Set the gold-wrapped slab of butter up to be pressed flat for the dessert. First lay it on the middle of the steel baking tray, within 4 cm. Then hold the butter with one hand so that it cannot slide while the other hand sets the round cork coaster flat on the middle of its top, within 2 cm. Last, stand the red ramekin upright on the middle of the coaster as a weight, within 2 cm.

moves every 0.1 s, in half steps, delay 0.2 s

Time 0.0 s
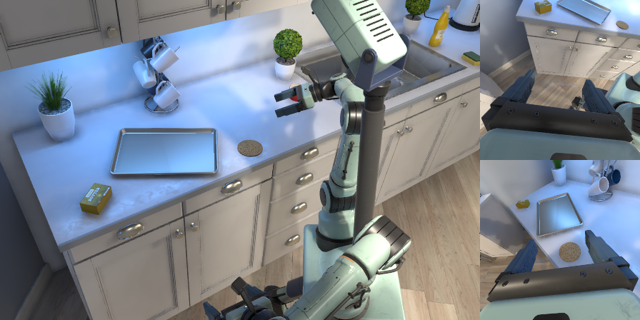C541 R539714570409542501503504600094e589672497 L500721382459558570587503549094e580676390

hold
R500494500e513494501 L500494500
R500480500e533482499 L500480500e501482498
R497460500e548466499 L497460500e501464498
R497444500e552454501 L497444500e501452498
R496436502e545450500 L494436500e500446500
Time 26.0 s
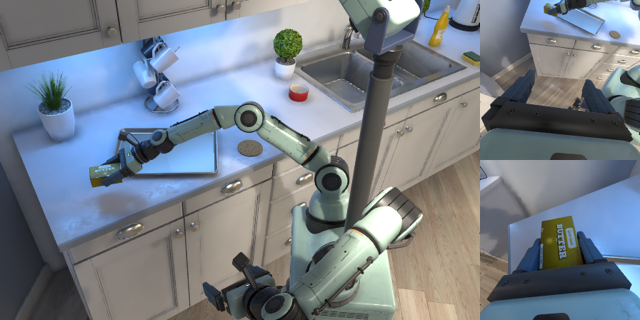C541 R395749510415547477474500596065e514697528 L500701382459558570587503549094e580655391

R561500585500546500500
R561500585500546500500
R560500587500546500500
R560500587500546500500
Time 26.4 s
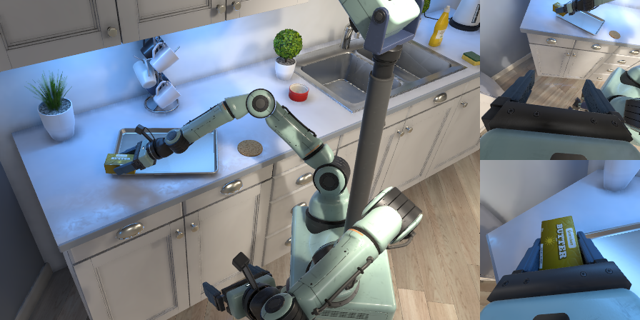C541 R405749525412547502502500600065e523690537 L500701382459558570587503549094e580655391

R563502586500548500500
R563502586500548500500
R564502585500548500500
R563500586500546500500
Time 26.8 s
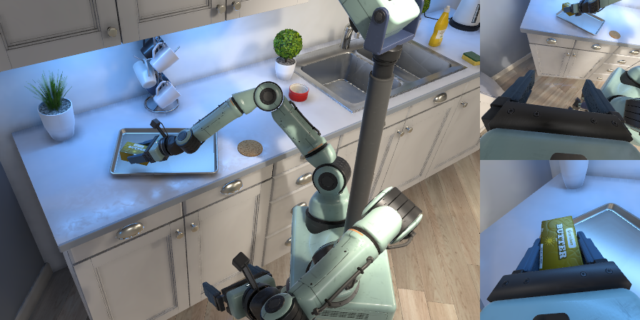C541 R416749540416547526530500595065e528685540 L500701382459558570587503549094e580655391

R564502585500546500500
R563504584500546500500
R556518573500544500500
R547530559500538500500
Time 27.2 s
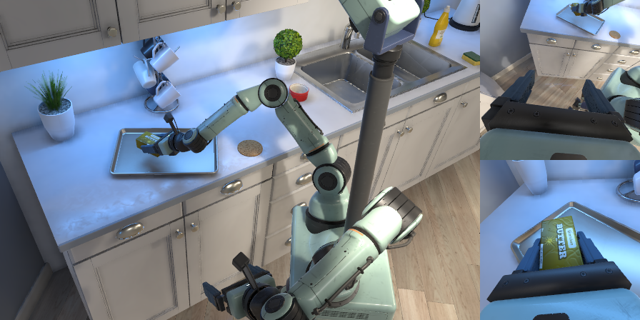C541 R427750555426547549555500583065e532682540 L500701382459558570587503549094e580655391

R531544538500528500500
R517546520500518500500
R506532505
hold
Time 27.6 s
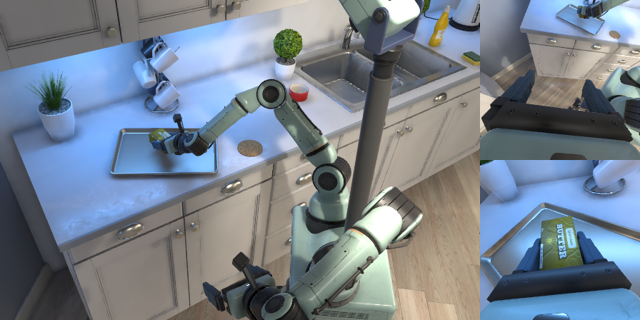C541 R435756565439547564573501569065e530684541 L500701382459558570587503549094e580655391

R501502498502502501500
hold
R500500500
R500500500
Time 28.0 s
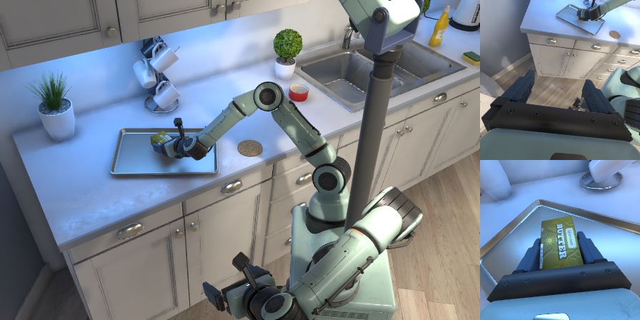C541 R436758565440547565574500567065e529686541 L500701382459558570587503549094e580655391

R500512500
R500524500
R500524500
R500514500
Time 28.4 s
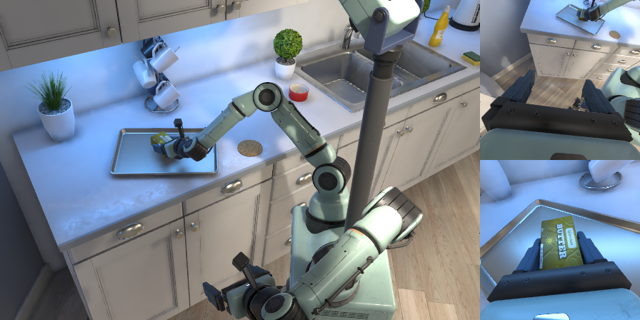C541 R436760565440547565574500567065e528687541 L500701382459558570587503549094e580655391

R500502500501500498500
R500502500501500498529
hold
hold
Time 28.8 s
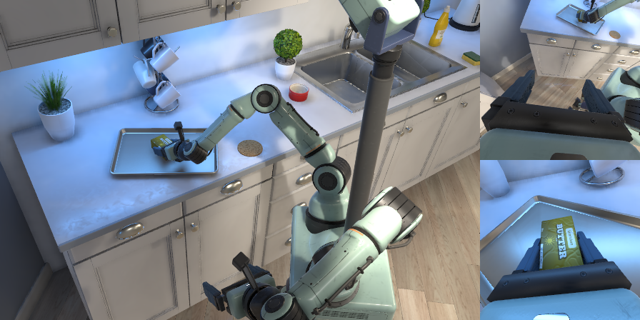C541 R435762565441547566574500567065e527688541 L500701382459558570587503549094e580655391

hold
hold
R501500498
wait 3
R509474489498496499500
R520448480497494497500
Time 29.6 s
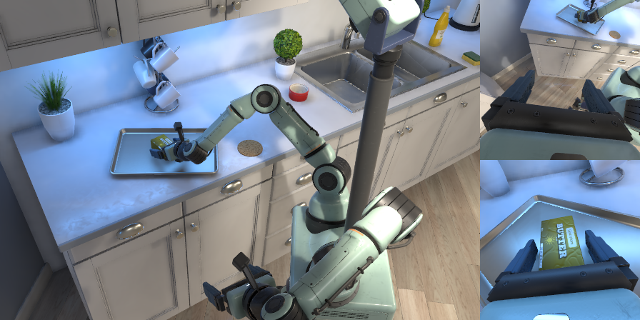C541 R436762565441547566574500567094e527688541 L500701382459558570587503549094e580655391

R540420469497488495500
R559418469497484492500
R585438484495476490500
R608468504493472486497
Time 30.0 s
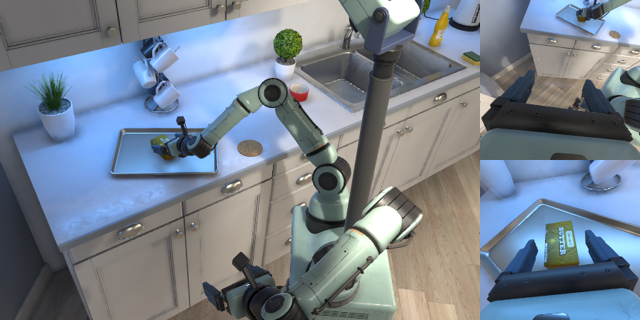C541 R441751561438549561570499572094e536678540 L500701382459558570587503549094e580655391

R625494518492468485500
R629504525493466483497
R631508526493466483500
R625508524493468483497
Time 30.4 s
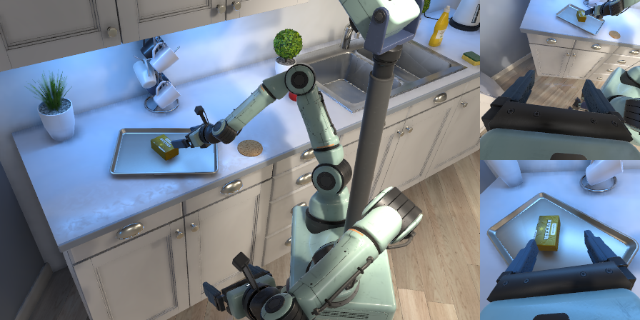C541 R458747562433555549558497582088e551667539 L500701382459558570587503549094e580655391

R608508519493474486500
R588508515494478489497
R570508514497482492500
R563506513497484492497
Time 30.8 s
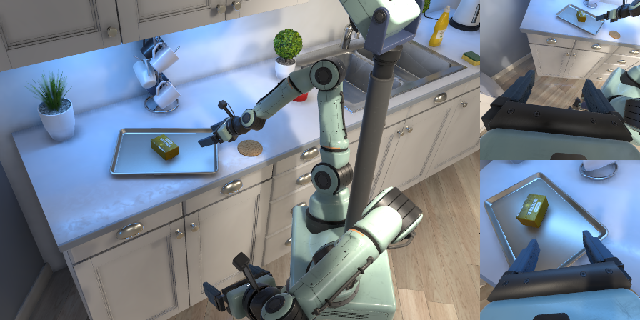C541 R481748566430563533540496592082e572658532 L500701382459558570587503549094e580655391

R555502510498486493500
R543500508497490495497
R534502506498490496500
R533504508498492496497
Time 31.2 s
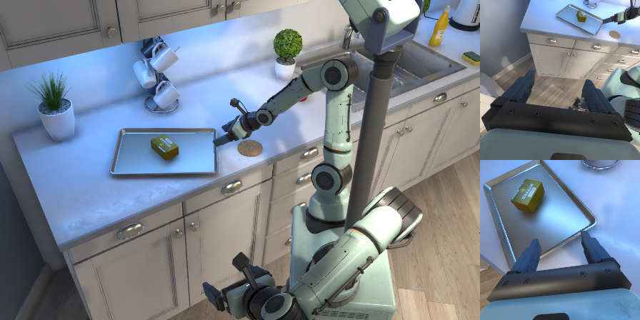C541 R491749567430567526532496595076e580657531 L500701382459558570587503549094e580655391

R533504508498492496500
R533502508498492496497
R534502506498492496500
R539502507498490496497
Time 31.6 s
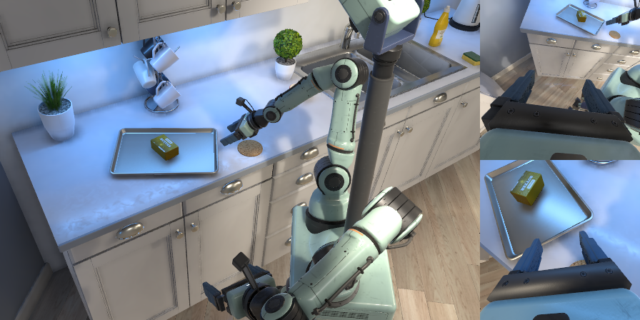C541 R496749568431568522527497596070e587658534 L500701382459558570587503549094e580655391

R568504514497484492500e597540534
R595506519495478488497e630558536
R608508519492474488500e635566527
R599506517494476489497e614564515
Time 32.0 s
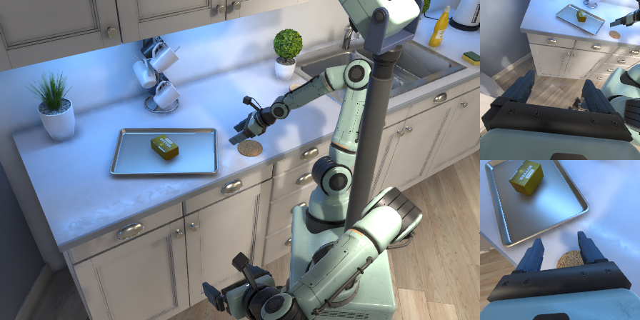C541 R507750571432572515518497598064e605665540 L500701382459558570587503549094e580655391

R575504512495480490500
R553502509498486493497
R529502506498492496500
R515502505500496497497
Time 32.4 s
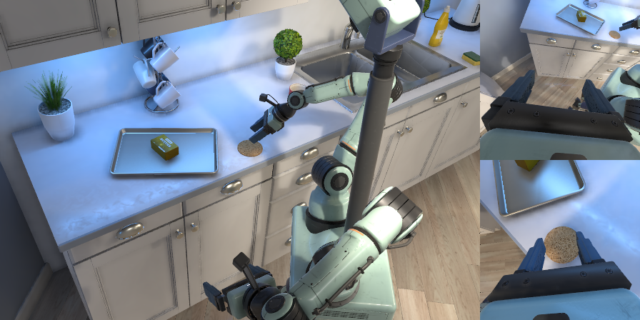C541 R522751573435576503505500600058e621675542 L500701382459558570587503549094e580655391

R504500501
R502500501500500500497
R500500500
R500500500
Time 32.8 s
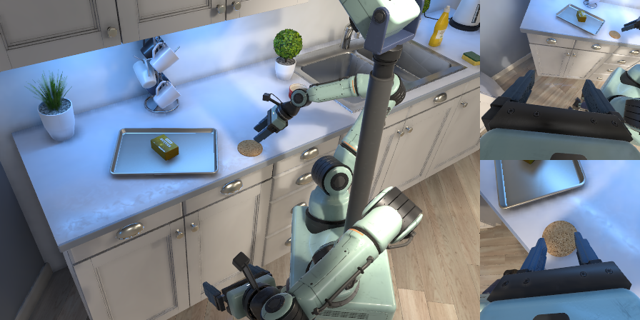C541 R524751574436577502503500600052e623676542 L500701382459558570587503549094e580655391

hold
hold
R500498500500486503500
R499498502499470507497
R497498503498458509500
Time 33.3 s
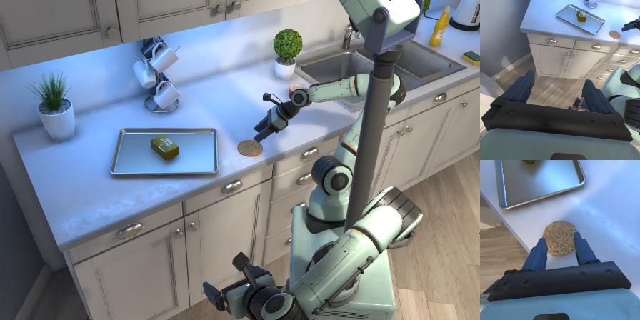C541 R524751573436576501502500600052e624677543 L500701382459558570587503549094e580655391

R497500503498456509500
R497500500498456509500e517582557
R493502496499458510500
R479510490498466509500
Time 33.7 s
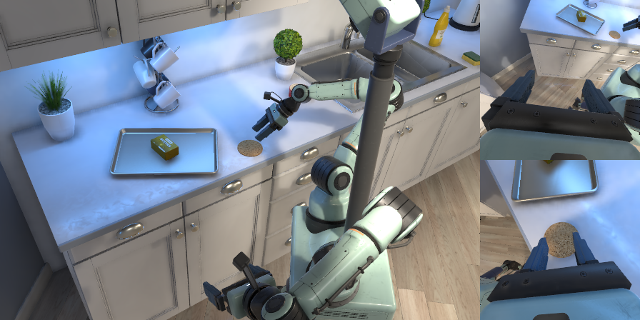C541 R523751574433573486480501598049e628687550 L501701382459558570587503549094e580655391

R461520484498476506500
R431530472
R412540464502494501500
R418544466e432494539
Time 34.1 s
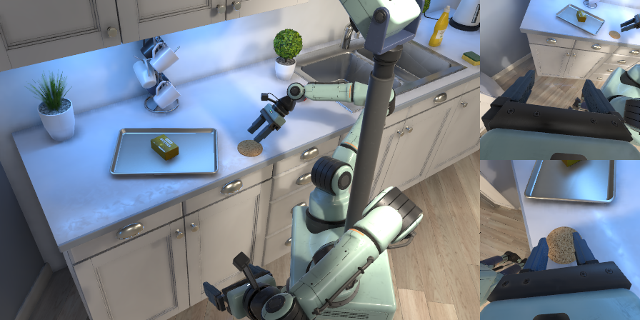C541 R519753572434569471461501592049e627698559 L501701382459558570587503549094e580655391

R440542474
R468538485
R487534494500502500500
R515526510500508500500
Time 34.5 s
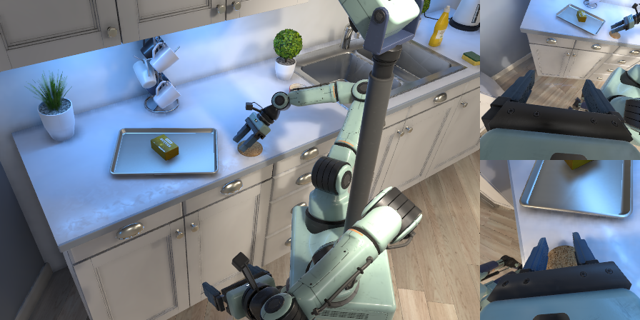C541 R505761566434570471459500591049e614698567 L500701382459558570587503549094e580655391

R541518525500514500500
R568508541500520500500
R583506548500524500500e574506458
R587502552500526500500
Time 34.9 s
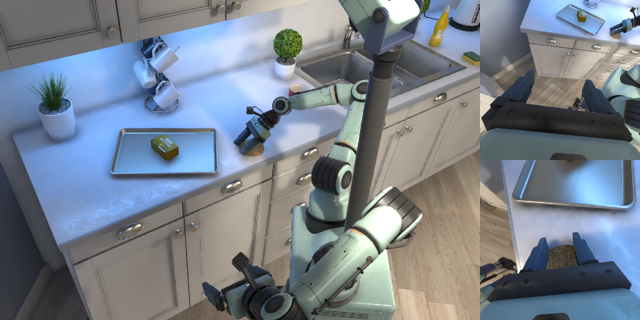C541 R509764569433570474464500593049e615698567 L500701382459558570587503549094e580655391

R589502553500526500500
R590502552498526499500
R591502550500526500500
R586502538500530500500
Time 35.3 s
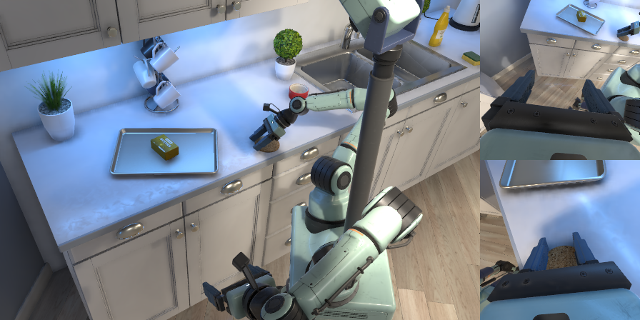C541 R526764578429569486481500598049e631699556 L500701382459558570587503549094e580655391

R577502524501534498500e549480431
R566502507500540497500
R559502499500542497500
R552502492500540497500
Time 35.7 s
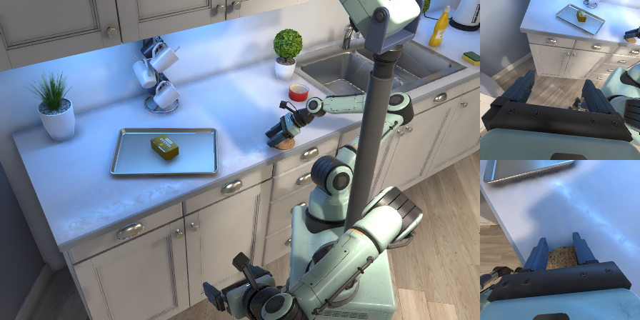C541 R539764584427569500501500600049e640697545 L500701382459558570587503549094e580655391

R545502491500536497500
R529502491500524497500
R515502495
hold
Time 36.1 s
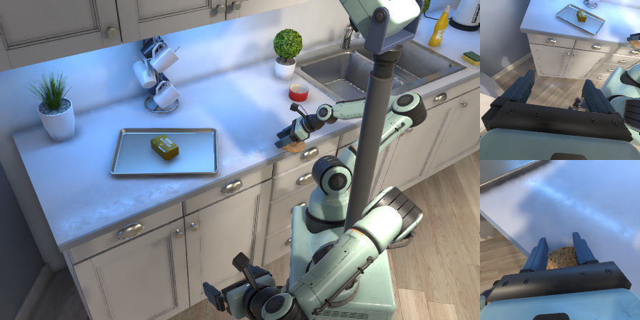C541 R547764583429569515521500598049e642690535 L500701382459558570587503549094e580655391

R502502501500500500500
R500502500
hold
hold
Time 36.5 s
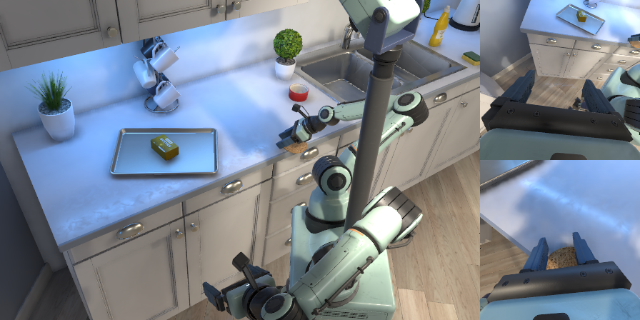C541 R548764582430569518525500597049e641687533 L500701382459558570587503549094e580655391

L491508529
L483518559500498500500
L473530595500496500500
L468534610
L464538620500496500500
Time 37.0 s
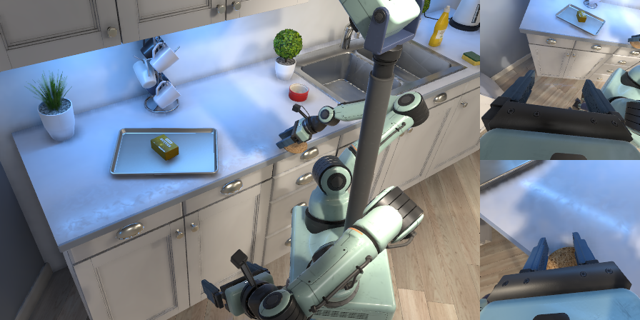C541 R548764582430569518525500597049e641687533 L499702386459558570587503549094e581655391

L463538622502496501500
L463538622503494500500
R500496500501498498500 L463538622
R496474502508496499500 L463538622500494500500
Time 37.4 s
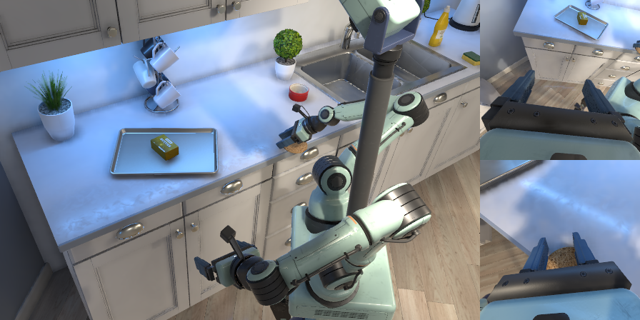C541 R548764582430569518525500597049e641687532 L492710409457558569586502552094e585655394

R495448503518494500500 L465538623500494500500
R502446501530490502500 L463538622
R514464496536484505500 L463538622503496500500
R526486491540482506500 L462538623502496501500
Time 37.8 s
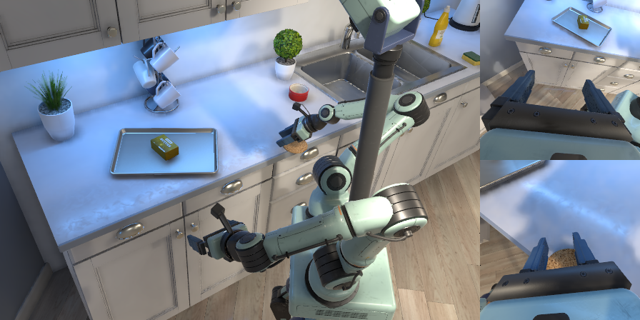C541 R548761582430568520523496597049e642686530 L487715428455558568584502554094e583655393

R533496489542480507500 L463538624502494501500
R539500489542480507500e564586444 L462538623
R537500487542480507497e563600443 L463538619500494500500
R536500489537482506500e551594444 L465534610
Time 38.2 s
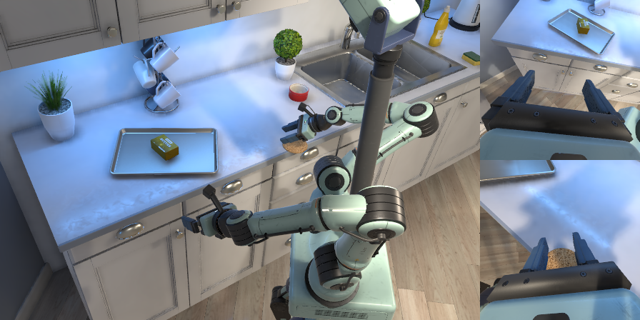C541 R552756581425560528513471595049e652695519 L479723452453557567582502557094e568655391

R532500491533486505497e537580448 L469528600502496501500
R526500491529486504500e527566454 L469524587503496500500
R519502493524490503497e519554463 L475522571
R518502494519490503500e512540471 L483516557e449508525
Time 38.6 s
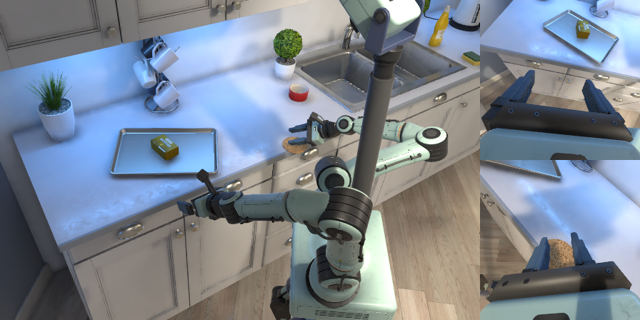C541 R558756579420550533505451587043e659711510 L474729471451557566581502559094e551657393

R515500495516492503497e508530475 L489512546
R515500495514492502500e504518477 L486512544502498501500
R512500495514494502497e501508477 L483514544
R519500493519490503500e500498473 L480520560500496500500
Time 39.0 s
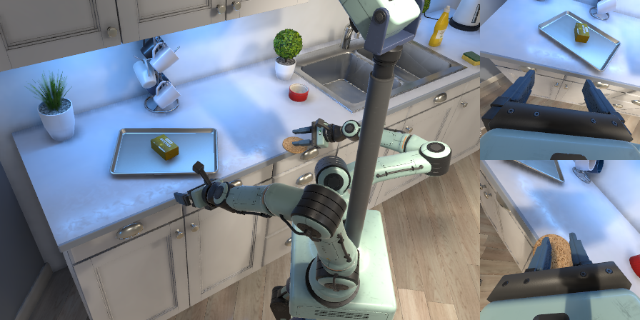C541 R561756578417545534501441581037e661716506 L471732480451557566580501560094e544659396

R526500491527488505500e499492467 L475524581500496500500
R535502488536484505500e499490462 L468532604500496500500
R537502487540482506500e497492463 L464536617502496501500e473518641
R539500486543480506500e498496469 L463536622502494501500e482524652
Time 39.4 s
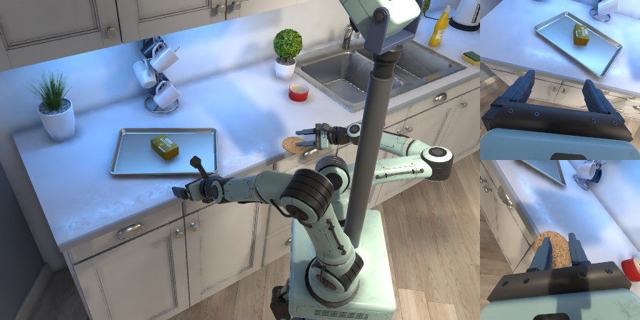C541 R564756577414539534498433574034e661716501 L468735490450557565579500561094e539658408

R536500486543480506500e497500476 L465536623e491532654
R532504485543480506500e499502486 L462536623502494501500e490544640
R530508487543480506500e500506497 L462538623e488556627
R528514490543484506500e502506501 L463538622503494500500e485564614
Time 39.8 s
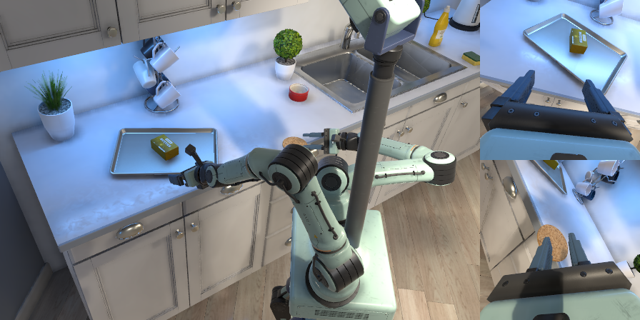C541 R571756574410528532494417555034e661716495 L461742511448557564577500563094e535662433

R525520493541494504500e501508498 L466538619
R520526496541504504500e501506496 L468534610501494498500
R515530498540514506500e500508494 L471530594
R510534501540518506500e503512503 L477524573
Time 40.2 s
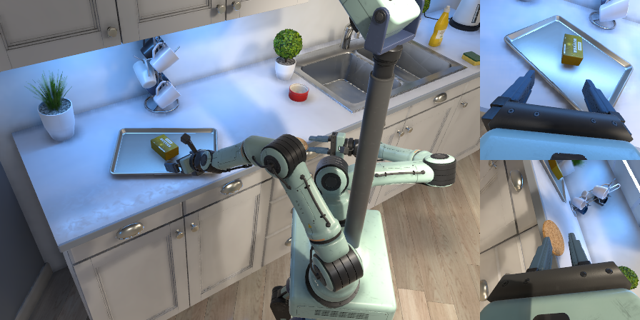C541 R576759572406515530494404528034e661717494 L454749535446556563576500565094e531676456

R506536502540520506500e504516514 L484518552503498500500
R505532504531516503500e506514518 L488512532
Re502508513
hold
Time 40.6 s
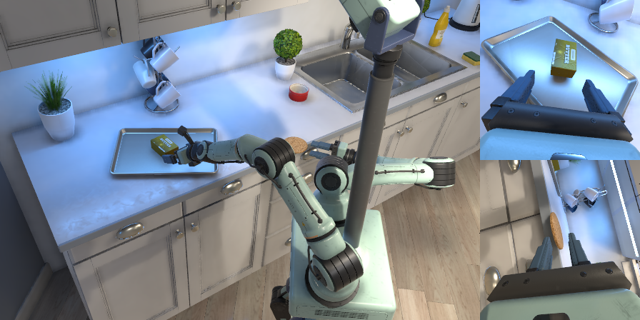C541 R578764573409504541499400508034e661719494 L450753546445556562575500567094e528684462

R498500499501502498500
hold
R500500500
L500500500
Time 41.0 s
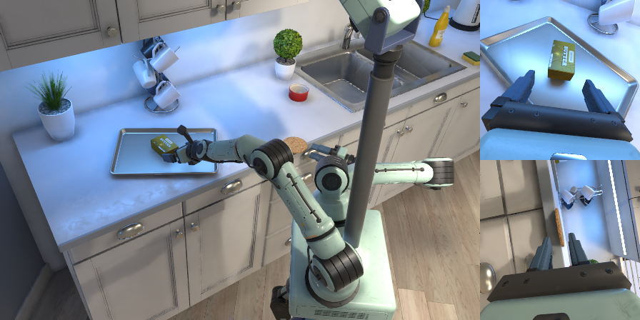C541 R578766573411500545500400500034e662720495 L450754548445556562574500567094e527685464

hold
hold
L499500502
L499500502
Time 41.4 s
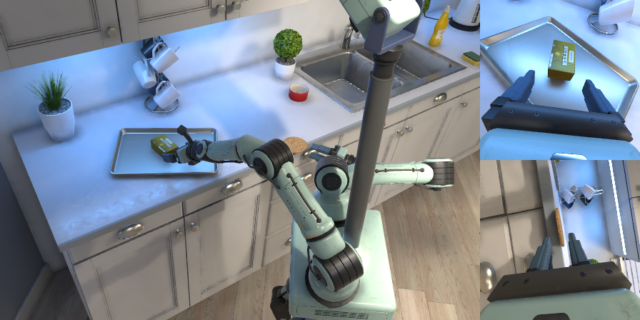C541 R578766573411500546500400500034e662720495 L450753548445556562574500567094e527685464

hold
hold
hold
L490518512
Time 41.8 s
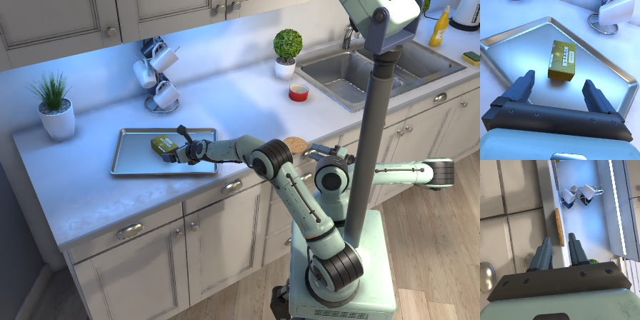C541 R578766573411501546499400500034e662720495 L450754549445556562574500567094e527685464

R497500500500500500497 L481534525499498502497
R485500508e501502520 L471546536
R470500516500498500497e502506534 L470542540500500500497
R462500520e503506545 L471532536500500500500
R464500517500500500497e500504543 L474522530500500500497
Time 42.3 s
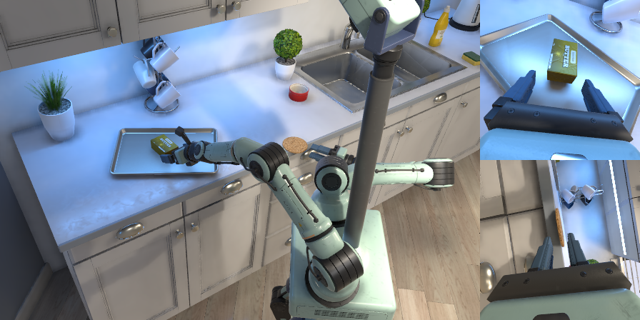C541 R577766573411500546500400500028e662720498 L446759553444556561574500567088e523694467

R477500509e498500530 L483510520
R490502505500502500497 L491504508500500500497
L499498502
R500500500500500500497 L501502498500500500497
